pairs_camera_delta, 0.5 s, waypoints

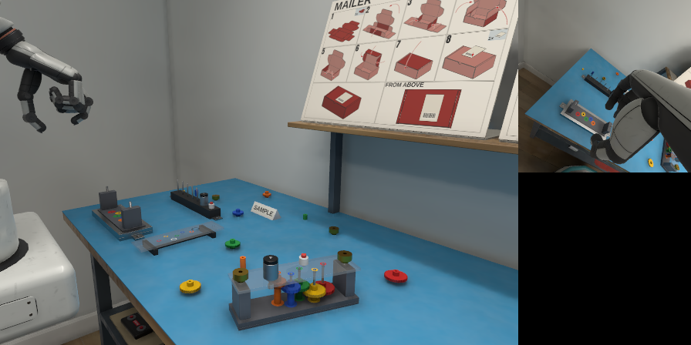R -482 -114 913, 2 97 23, 78 -16 61, 35, tips 22 25 170, 23 102 160, 9 62 106, -14 57 94, -30 55 85. Base. Camera 361, -1 -97 -23

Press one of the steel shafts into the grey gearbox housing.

position x=+40 y=+8 z=+53 rotation rx=+0.0 ry=+0.1 rz=+0.6 grip=-23 thumb thumb_x=+2 thumb_y=+15 thumb_z=-15 index index_x=+2 index_y=-16 index_z=-3 middle middle_x=+0 middle_y=+0 middle_z=+0 ring ring_x=+0 ring_y=+0 ring_z=+0 little little_x=+0 little_y=+0 little_z=+0 | base forward=+0 left=+0 turn_left=+0.0
